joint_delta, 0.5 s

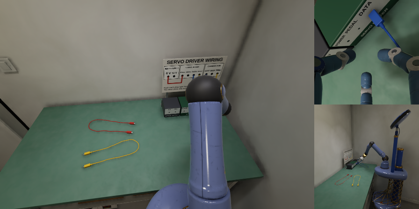R joints 0 41 -38 109 -87 -45 -114, 601 -176 103, 61 15 -78, -76 -18 -63, 38, tips 0 -27 147, 24 13 147, -24 13 147. Torso joints 521. Base. Camera 22 141 751, 73 -9 -68, -12 -99 0

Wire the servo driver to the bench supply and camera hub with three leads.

R394427521596432490413501t500500500i501500500m500499500 B500500500
